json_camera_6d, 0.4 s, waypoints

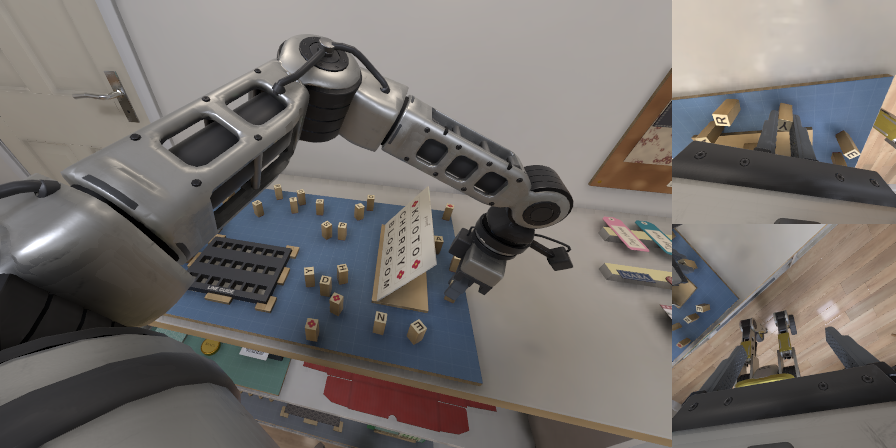R 286 121 117, 0 76 65, 80 39 -46, 110. L 211 112 465, -14 70 70, -54 54 -64, 17. Base. Head 37 40. Camera 433, 0 -76 -65
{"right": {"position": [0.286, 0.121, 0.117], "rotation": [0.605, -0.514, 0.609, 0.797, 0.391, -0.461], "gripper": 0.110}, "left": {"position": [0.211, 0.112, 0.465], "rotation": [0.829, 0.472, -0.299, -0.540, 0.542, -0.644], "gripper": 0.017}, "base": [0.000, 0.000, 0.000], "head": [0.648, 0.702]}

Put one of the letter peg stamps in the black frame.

{"right": {"position": [0.286, 0.121, 0.117], "rotation": [0.604, -0.514, 0.609, 0.797, 0.391, -0.461], "gripper": 0.110}, "left": {"position": [0.212, 0.103, 0.457], "rotation": [0.829, 0.472, -0.300, -0.541, 0.542, -0.643], "gripper": 0.000}, "base": [0.000, 0.000, 0.000], "head": [0.648, 0.702]}
